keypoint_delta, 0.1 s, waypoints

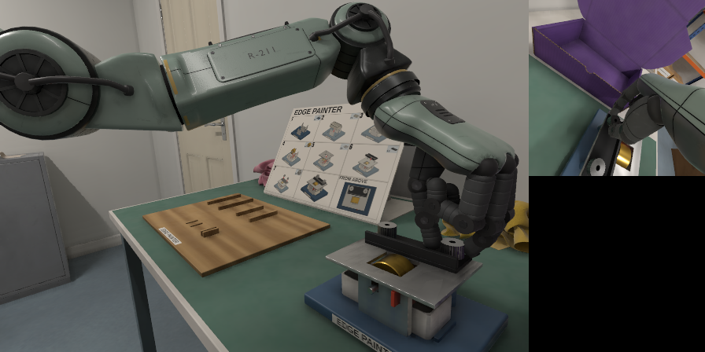R 202 152 313, -2 100 2, 59 2 -80, 6, tips 15 38 149, 27 73 150, 9 53 84, -13 50 75. Camera 251, -1 20 98, 100 7 0

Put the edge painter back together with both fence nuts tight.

R500500501503499493496499503t508513496i496489496m500500499r500500500
